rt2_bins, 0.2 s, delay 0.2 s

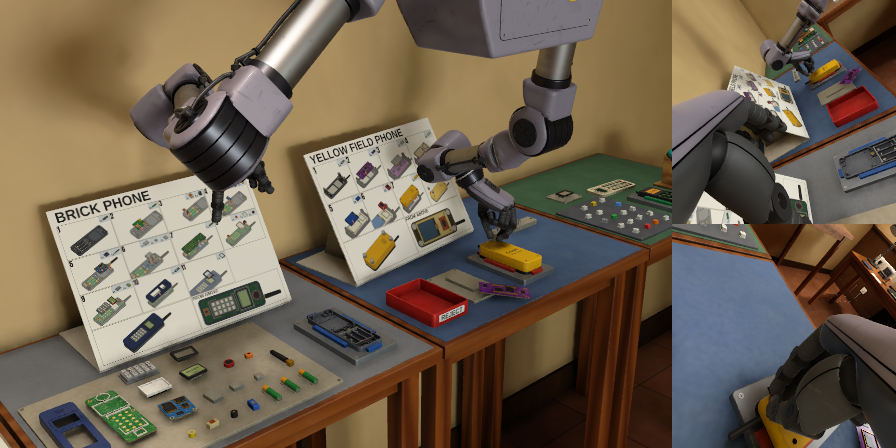R 305 -372 56, 0 1 -100, -81 -58 -1, 6, tips 16 36 124, 21 56 126, 5 57 125, -11 40 62, -27 38 56. L 320 281 293, 0 -17 -99, -18 97 -17, 96, tips 15 12 123, 26 -105 124, 5 -106 125, -16 -106 122, -40 -102 103. Base. Camera -834 987 767, 73 -58 -36, -63 -78 -3

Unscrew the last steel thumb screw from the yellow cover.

0 129 128 128 128 128 212 255 128 128 128 128 128 128 128 128 128 128 128 127 128 128 127 128 128 128 128 128 128 0 128 128 128 128 128 128 128 128 128 128 128 128 128 128 128 128 128 128
